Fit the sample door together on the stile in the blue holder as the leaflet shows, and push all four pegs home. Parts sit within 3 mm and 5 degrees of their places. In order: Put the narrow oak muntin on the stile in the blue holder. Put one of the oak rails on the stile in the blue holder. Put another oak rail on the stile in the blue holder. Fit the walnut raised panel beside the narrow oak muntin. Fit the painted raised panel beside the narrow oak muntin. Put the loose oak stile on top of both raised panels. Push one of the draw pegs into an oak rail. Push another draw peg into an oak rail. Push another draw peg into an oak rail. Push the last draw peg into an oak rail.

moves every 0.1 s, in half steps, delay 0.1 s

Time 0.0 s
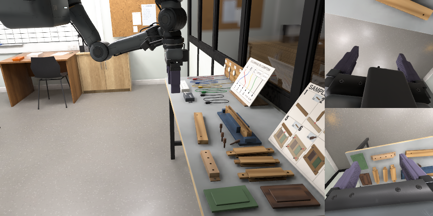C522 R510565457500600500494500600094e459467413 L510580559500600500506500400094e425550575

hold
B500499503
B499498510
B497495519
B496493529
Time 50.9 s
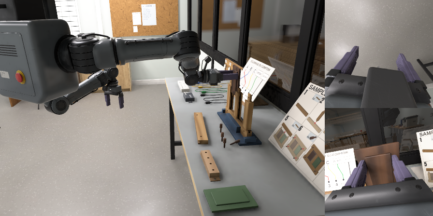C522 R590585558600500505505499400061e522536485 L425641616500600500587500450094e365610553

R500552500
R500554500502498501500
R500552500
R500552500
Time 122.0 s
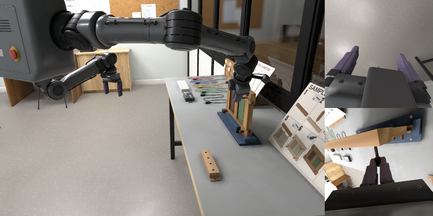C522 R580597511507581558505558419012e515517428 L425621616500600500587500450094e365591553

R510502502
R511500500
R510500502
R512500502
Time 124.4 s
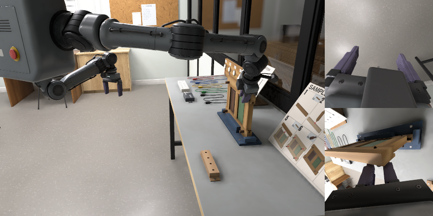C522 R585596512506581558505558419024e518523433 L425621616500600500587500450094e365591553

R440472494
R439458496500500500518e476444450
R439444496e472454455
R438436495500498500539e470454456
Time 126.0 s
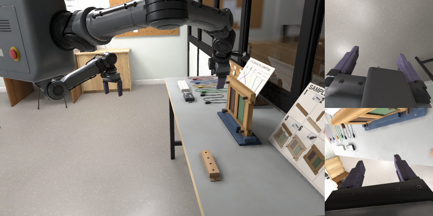C522 R558575510506582557505557418071e505501414 L425621616500600500587500450094e365591553

hold
hold
hold
hold
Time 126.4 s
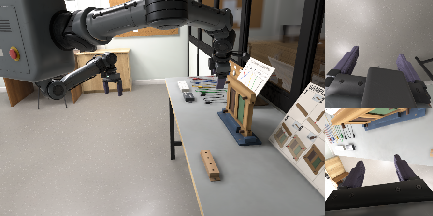C522 R558575510506582557505557418071e505501414 L425621616500600500587500450094e365591553

done
